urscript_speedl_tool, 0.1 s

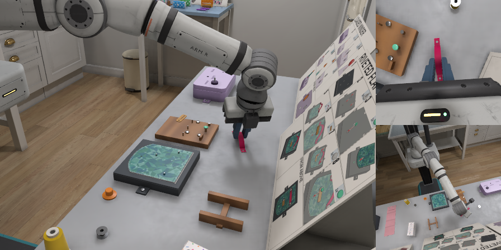R 146 442 741, -4 92 38, 99 0 12, 14. Camera 472, 1 49 87, 100 -2 0

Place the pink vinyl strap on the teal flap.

speedl(in_tool([0.018, -0.003, -0.036, 0.00, 0.00, 0.00]), a=5)
rq_move(232)
